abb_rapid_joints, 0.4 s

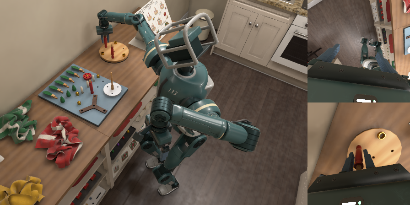R joints 51 98 -78 46 -68 75 43, 191 -785 83, 0 1 -100, -99 13 0, 29. L joints -5 133 38 98 -41 106 -147, 333 303 449, 0 0 -100, 0 -100 0, 110. Torso joints 425. Base. Camera 581 668 1232, -32 -54 -78, -90 43 8
T_ROB_R: MoveAbsJ [51.4,98.2,-77.5,46.4,-67.5,75.5,43.1], vmax, fine, tool0;
T_ROB_R: g_MoveTo 29.1;
T_ROB_L: MoveAbsJ [-5.4,133.4,38.0,97.9,-40.7,105.8,-147.3], vmax, fine, tool0;
T_ROB_L: g_MoveTo 110.0;
Set_torso [425.4];
Set_base [0.0,0.0,0.0];

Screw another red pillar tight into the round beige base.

T_ROB_R: MoveAbsJ [51.0,98.1,-77.3,46.4,-67.5,75.3,47.5], vmax, fine, tool0;
T_ROB_R: g_MoveTo 0.1;
Set_base [-0.1,0.0,0.0];
